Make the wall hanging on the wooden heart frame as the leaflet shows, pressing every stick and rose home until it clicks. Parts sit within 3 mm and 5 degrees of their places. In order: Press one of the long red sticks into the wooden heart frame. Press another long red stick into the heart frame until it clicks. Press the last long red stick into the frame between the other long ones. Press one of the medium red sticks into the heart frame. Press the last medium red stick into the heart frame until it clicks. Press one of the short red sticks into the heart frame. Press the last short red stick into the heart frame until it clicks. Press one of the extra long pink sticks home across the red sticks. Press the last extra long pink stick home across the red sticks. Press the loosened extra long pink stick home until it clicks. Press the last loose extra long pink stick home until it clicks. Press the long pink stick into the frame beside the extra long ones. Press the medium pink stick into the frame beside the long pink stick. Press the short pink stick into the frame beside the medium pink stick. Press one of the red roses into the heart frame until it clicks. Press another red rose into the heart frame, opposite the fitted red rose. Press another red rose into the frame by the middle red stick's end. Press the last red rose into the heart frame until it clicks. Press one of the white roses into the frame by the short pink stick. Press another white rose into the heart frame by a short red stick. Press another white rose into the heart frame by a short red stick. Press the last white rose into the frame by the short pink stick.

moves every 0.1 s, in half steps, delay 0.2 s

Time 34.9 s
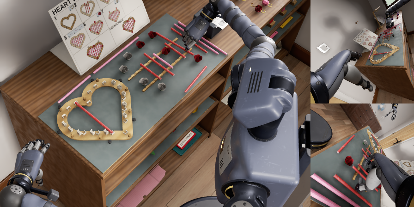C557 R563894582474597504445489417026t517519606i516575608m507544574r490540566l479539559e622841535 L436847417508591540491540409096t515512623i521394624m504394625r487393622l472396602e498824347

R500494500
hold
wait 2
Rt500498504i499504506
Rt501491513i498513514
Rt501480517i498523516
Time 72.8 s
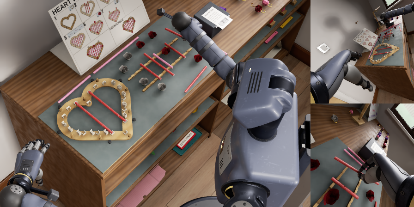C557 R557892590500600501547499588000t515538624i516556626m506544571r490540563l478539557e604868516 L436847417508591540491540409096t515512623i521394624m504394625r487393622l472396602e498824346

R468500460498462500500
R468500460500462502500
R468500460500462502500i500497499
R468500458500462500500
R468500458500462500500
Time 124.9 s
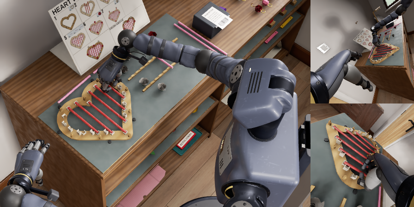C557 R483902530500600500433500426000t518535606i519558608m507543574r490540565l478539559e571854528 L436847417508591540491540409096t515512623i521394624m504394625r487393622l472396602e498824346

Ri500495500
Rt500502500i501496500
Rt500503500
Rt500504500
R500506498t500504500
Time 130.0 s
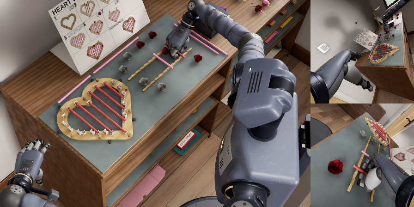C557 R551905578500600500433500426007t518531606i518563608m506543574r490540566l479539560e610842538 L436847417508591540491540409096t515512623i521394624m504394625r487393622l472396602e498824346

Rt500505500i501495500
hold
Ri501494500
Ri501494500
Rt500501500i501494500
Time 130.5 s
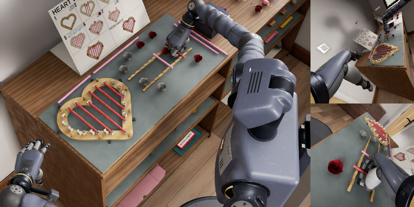C557 R551906578500600500433500426001t518535606i519559608m506543574r490540566l479539560e610842538 L436847417508591540491540409096t515512623i521394624m504394625r487393622l472396602e498824346

Rt500501498i500496497r500500499l500500499
Rt501511492i502489491m500500497r500500497l500500498
Rt503519487i504483486l501500497
R502492502t503520487i504482487m500500497r500500497
R505478505t503521488i504481487m500500497r500500497l501501497
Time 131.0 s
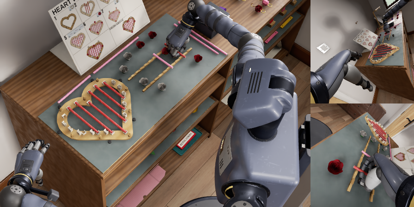C557 R551906578500600500433500425000t518536605i519554607m506543572r490540564l479539558e610842538 L436847417508591540491540409096t515512623i521394624m504394625r487393622l472396602e498824346

R498464498t503520489m500500497
R484458485m500500497r500500497l500500498
R463464466i504480486m500500497r500500497l500500498
R442482444
R428496430m500500497r500501497l500501498
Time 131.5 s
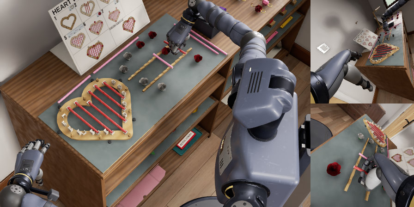C557 R549898577500600500433500426000t517538604i519555607m506543568r491540560l479539555e612840539 L436847417508591540491540409096t515512623i521394624m504394625r487393622l472396602e498824346

R422500427
R423500425e480514497
R423500425i505480485m500501498r499501499l500501499
R423498425
R423500425
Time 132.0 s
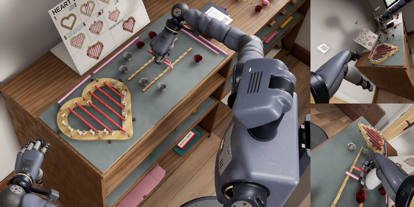C557 R531897560501600500433501425000t517538604i519554608m506543565r491541557l479540552e609844537 L436847417508591540491540409096t515512623i521394624m504394625r487393622l472396602e498824346

R424500427m500501499r500501499l500501499
R422500427
R423498425
R423498425
R425500425
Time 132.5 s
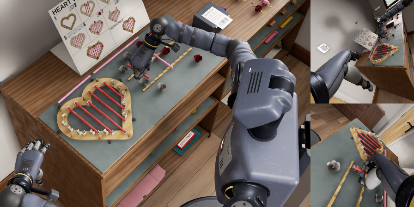C557 R508897538501600500433501425000t517538604i519554608m506545562r490542556l478542551e595850535 L436847417508591540491540409096t515512623i521394624m504394625r487393622l472396602e498824346

R424500427
R424498427
R424498427
R423500425
R423500425
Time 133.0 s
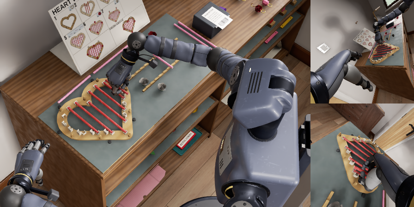C557 R488897518501600500433500425000t517538604i519554608m506545562r490542556l478542551e577856528 L436847417508591540491540409096t515512623i521394624m504394625r487393622l472396602e498824346

R425500425
R424498427
R424498427t504519490i505480484r500501500
R426500428
R434504433
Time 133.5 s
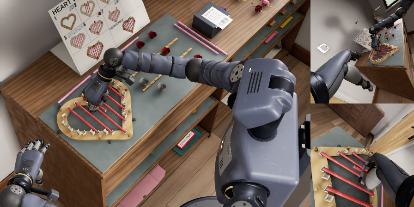C557 R467897499500600500433500425000t517538604i519554608m506545562r490542556l478542551e556858517 L436847417508591540491540409096t515512623i521394624m504394625r487393622l472396602e498824346

R442508442
R460512461
R482518483
R496516497
R502510500
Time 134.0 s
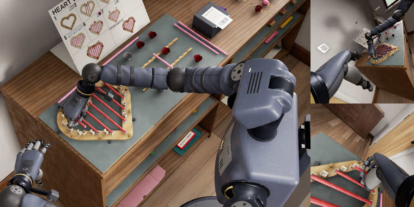C557 R452899484501600500433500425000t517538605i519554608m506545562r490543556l478542551e544856507 L436847417508591540491540409096t515512623i521394624m504394625r487393622l472396602e498824346

hold
R500500500
hold
hold
R500502500502506502500
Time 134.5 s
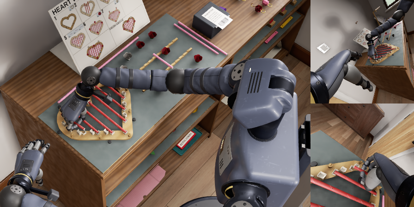C557 R452901484500600500433500425000t517538605i519554608m506545562r490543556l478542551e544856506 L436847417508591540491540409096t515512623i521394624m504394625r487393622l472396602e498824346

R502506500502510502500
R502508500503512505500
R502508498503512505500
R502510500
R500516500
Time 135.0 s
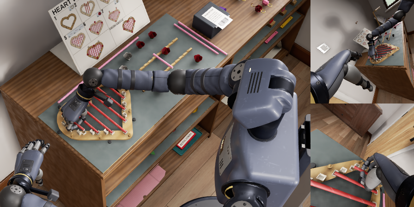C557 R452902484498600501429500430000t517538605i519554608m506545562r490543556l478542551e546858507 L436847417508591540491540409096t515512623i521394624m504394625r487393622l472396602e498824346

R500520502
R502524502
R502526502t505520489
R501528504
hold
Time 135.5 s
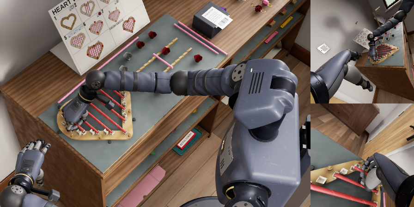C557 R452903484495600502427498432000t517537605i519554607m506545562r490543556l478542551e548860506 L437846417508591540491540409096t515512623i521394624m504394625r487393622l472396602e498824346

R497508504
hold
hold
R497506504t502511495i502489494
R497504504t499500500i500499500
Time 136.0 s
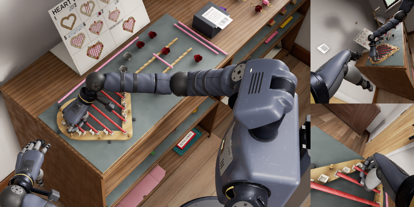C557 R453905484497600502427499432000t518537605i519554607m506545562r490543556l478542551e548860506 L436846417508591540491540409096t515512623i521394624m504394625r487393622l472396602e498824346

R497502504t500498500i500501500
R497500504t500497500i500502500
Rt500497500i499504500
R497496504t500497500
R500480502
R497468504i499503500
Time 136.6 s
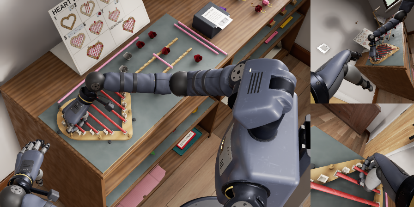C557 R452905484497600503427500432002t517533605i519556607m506545562r490543556l478542551e548859506 L436847417508591540491540409096t515512623i521394624m504394625r487393622l472396602e498824346

R486474512498496498500t500501500
R479492519497490495500i500503500m500499504r500498503l500499503
R474502522496488497500t500500501m500498507r500497504
R475504520498490498500m500499508r500498506l501498506
R486500514498494498500m500499507l500499503
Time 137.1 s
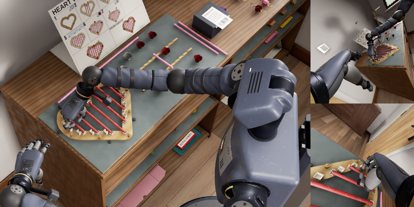C557 R449901487499600501430500428005t517533605i518560607m506544564r490542558l478541552e542855506 L436847417508591540491540409096t515512623i521394624m504394625r487393622l472396602e498824346

Rm500500505r500500503l500500503
Rm500500502r500500502l500500502
R500500500i499501501m500501502r500500502
Rr500500502
Rm500500501r500500502l500500501
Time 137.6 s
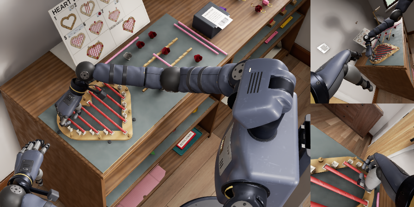C557 R447901489500600500433500426005t517532606i518562607m506543573r490540563l478540558e539852505 L436847417508591540491540409096t515512623i521394624m504394625r487393622l472396602e498824346

R500506500498500498500
R502514500495498495500
R502516500495498495500l501499501
R500514500497500495500
hold
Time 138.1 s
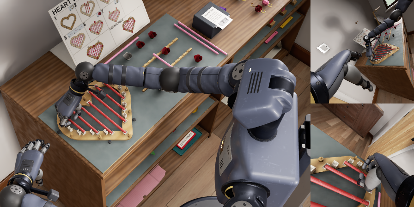C557 R447903489502600498433500425006t517532606i518563608m506543574r490540566l478540559e538851504 L436847417508591540491540409096t515512623i521394624m504394625r487393622l472396602e498824346

R500504500
hold
R502500500
hold
hold
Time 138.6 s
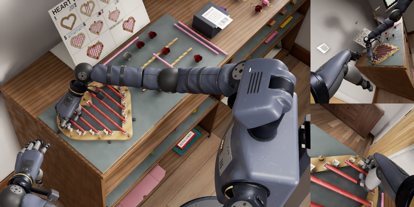C557 R447904489504600497433500425006t517532606i518563608m506543574r490540566l479539560e537851503 L436847417508591540491540409096t515512623i521394624m504394625r487393622l472396602e498824346

Rt500504500i501495500
Rt500505500
Ri501494500
Ri500494500
Rt500498500i500497499
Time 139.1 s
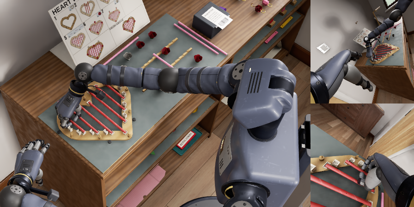C557 R447904489504600497433500425000t517536607i519558609m506543574r490540566l479539560e537851504 L436847417508591540491540409096t515512623i521394624m504394625r487393622l472396602e498824346

Rt501504496i501493495m500500499r500500499l500500499
Rt502512492i503488491m500500497r500500497l500500497
Rt502512493
R500498500t501510496i502490495m500500497r500500497l501500497
R500488500t501509496m500500497r500500497l501501498
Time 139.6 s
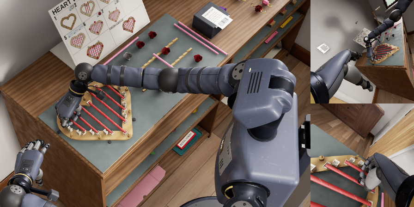C557 R447904489504600497433500425000t518537605i519555607m506543571r490540563l479539557e537851504 L436847417508591540491540409096t515512623i521394624m504394625r487393622l472396602e498824346

R500478500m500500497l501501498
R500470500506500499500m500500497r500500497l500500498
R500468500512500498500m500500497l500500498
R498484502512500498500t501510495i502489494m500500497r500500497l500500498
R497502504511500498500t502513493i503487492m500500497l500501498
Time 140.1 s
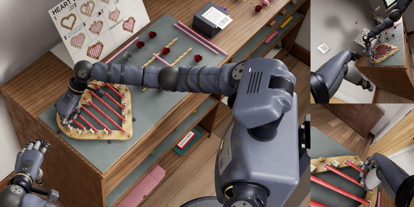C557 R447899490505600501433504426000t518537605i519555608m506543567r491540560l479540554e537850505 L436847417508591540491540409096t515512623i521394624m504394625r487393622l472396602e498824346

R499514504t502515492i503485490r499501498
R500514502t503517490i504484488m500501498l500501499
R500512500t503519488i504482486l500501499
Rt503521486i505480484m500501499r500501499
Rm500501499
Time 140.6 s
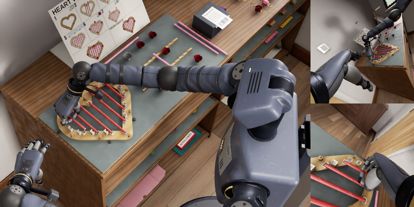C557 R447901490506600506433508426000t518537605i519555608m506544563r490541557l478541552e536850504 L436847417508591540491540409096t515512623i521394624m504394625r487393622l472396602e498824346

Rt503520487i505480485r500502499
Rt502516491i503483489m500501499r500501499l500501499
Rt502512494i503487492m500501498r500501498
Rt501510495i502489493m500500499r500501499
R500504498498504500500
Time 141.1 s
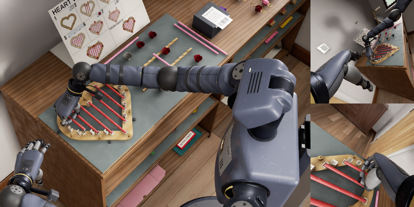C557 R447901490506600506433508426000t518537606i519555608m506546562r490542556l478542550e536850504 L436847417508591540491540409096t515512623i521394624m504394625r487393622l472396602e498824346

R499508494494508499500m500499501
R499510496
R500510498
R500512500
R500516500500502500500
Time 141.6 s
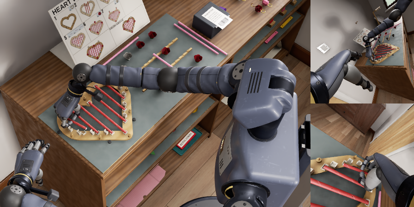C557 R447903490506600503431506428000t517537606i521554608m506545562r490543555l478543550e536850503 L436847417508591540491540409096t515512623i521394624m504394625r487393622l472396602e498824346

R500516498
R500516498t503512494i500489493
R500522498t504514493i501487492r500500501l500499501
R500526500t504516492i501485491
R500528500t504519490i503484490
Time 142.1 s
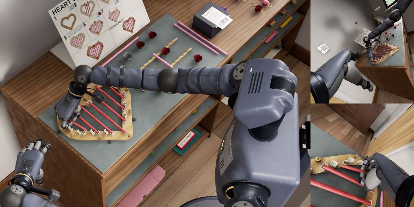C557 R447905490506600503430506429000t517537605i520554607m506545562r490543555l478542550e536851503 L437846417508591540491540409096t515512623i521394624m504394625r487393622l472396602e498824346

R502530500t504520489i504482488
R502532500t504522487i504480487
hold
hold
R502520502t502512495i502489494
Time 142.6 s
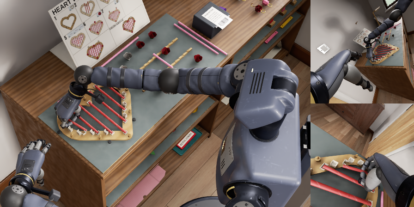C557 R446905489504600502430505429000t516536604i519553606m506545561r490543556l478542551e536851502 L437846417508591540491540409096t515512623i521394624m504394625r487393622l472396602e498824346

R502512502t501500500i500499500
R500506500t500498500i500501500
R500502500t500497502i500502500
R500500500t500496501i500503499
R500498500500498500500t500497501i500502500
R502486498497496508500t500498500i499502500
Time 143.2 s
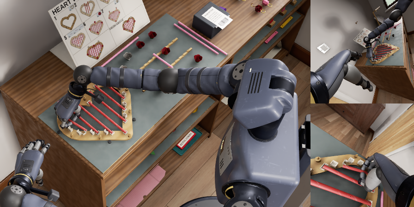C557 R447905489506600503430506429000t516534604i519555606m506545562r490543556l478542551e537851503 L436847417508591540491540409096t515512623i521394624m504394625r487393622l472396602e498824346

R504476499496494512500t500499499
R504482501496494510500t501501500i499504501m500499504r500499502l500500501
R502492500m500499506r500500504l500500503
Rt501501501i499504501r500499505l501499504
Rt501500501m500500506r500499503l502497504
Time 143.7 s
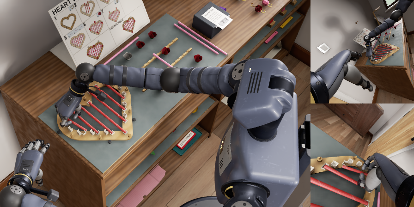C557 R447902489499600500433500426005t516532605i518559607m506544564r490542557l478542552e539853505 L436846417508591540491540409096t515512623i521394624m504394625r487393622l472396602e498824346

R500498500i500501501m500500506r500497504l501498505
R500486500m500500502r500498503
R500470500m500500502r500498503
R500456500m500500502r500500502l500500502
R500448500r500500502
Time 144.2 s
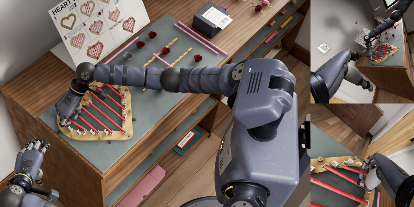C557 R447900489499600500433500426006t517532606i518562608m506544572r490540564l479539558e539852506 L436847417508591540491540409096t515512623i521394624m504394625r487393622l472396602e498824346

R500454500
R500468500
R500484500
hold
hold
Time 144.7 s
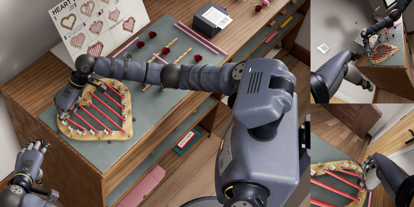C557 R447889489499600500433500426006t517532606i518562608m506543574r490540566l478539560e539850508 L436847417508591540491540409096t515512623i521394624m504394625r487393622l472396602e498824346

hold
Rt500499501i499501502
Rt501492509i498510511
Rt501480517i497526517
Rt501465516i497535513
Rt499468509i500529505
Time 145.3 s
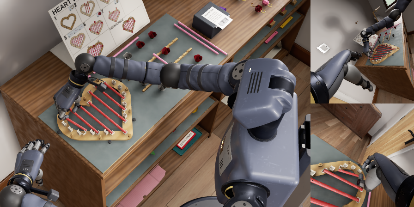C557 R447889489499600500433500426020t518524615i516574620m506544574r490540566l478539560e539850508 L436847417508591540491540409096t515512623i521394624m504394625r487393622l472396602e498824346

Rt498476500i501516499
Rt497488498i501507498
Ri500503499
hold
hold
